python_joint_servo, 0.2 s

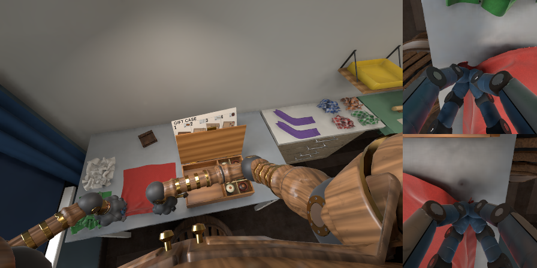R joints 19 33 -110 104 31 -92 -40, 300 136 66, 0 0 -100, -70 71 0, 3, tips 0 -12 180, 8 -1 179, 0 10 179, -13 1 180. L joints 97 68 -144 123 37 -65 -85, 306 386 67, 0 0 -100, 71 70 0, 0, tips 0 8 180, 11 0 179, 1 -12 180, -11 0 180. Torso joints 577. Base. Camera 104 -10 1010, 55 -11 -83, -19 -98 0
right.servo_j([0.336, 0.576, -1.913, 1.822, 0.539, -1.600, -0.690])
right.gripper.move(0.003)
right.move_thumb(0.000, -0.012, 0.180)
right.move_index(0.008, -0.001, 0.179)
right.move_middle(0.000, 0.010, 0.179)
right.move_ring(-0.013, 0.001, 0.180)
left.servo_j([1.696, 1.191, -2.518, 2.152, 0.640, -1.131, -1.489])
left.gripper.move(0.000)
left.move_thumb(0.000, 0.008, 0.180)
left.move_index(0.011, 0.000, 0.179)
left.move_middle(0.001, -0.012, 0.180)
left.move_ring(-0.011, 0.000, 0.180)
torso.move(0.577)
base.move(0.000, 0.000, 0.000)

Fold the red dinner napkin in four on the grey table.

right.servo_j([0.333, 0.580, -1.903, 1.837, 0.546, -1.617, -0.687])
right.gripper.move(0.000)
right.move_thumb(0.000, 0.011, 0.165)
right.move_index(-0.022, 0.000, 0.157)
right.move_middle(0.000, -0.019, 0.157)
right.move_ring(0.020, 0.000, 0.157)
left.servo_j([1.702, 1.198, -2.506, 2.170, 0.651, -1.145, -1.494])
left.move_thumb(0.000, -0.015, 0.164)
left.move_index(-0.019, 0.000, 0.158)
left.move_middle(0.000, 0.021, 0.157)
left.move_ring(0.023, 0.000, 0.157)
torso.move(0.576)
